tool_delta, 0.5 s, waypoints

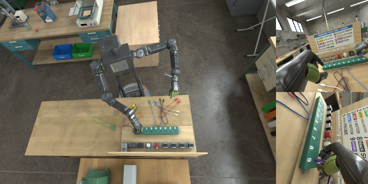R -218 1412 288, -29 87 -40, 86 6 -51, 22, tips 15 28 124, 24 66 125, 6 65 125, -10 41 64, -22 39 59. L 112 1263 561, -34 78 -52, -20 48 85, 13, tips 15 -27 125, 16 -67 126, 7 -43 74, -10 -40 66, -22 -39 59. Base. Camera 1492, -13 89 44, 99 15 0

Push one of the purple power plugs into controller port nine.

R499500497496473504499t500500500i500501501m500500501r500499501l500500500 L500500500500500500501t500500500i500500500m500500500l500500500 B500500500
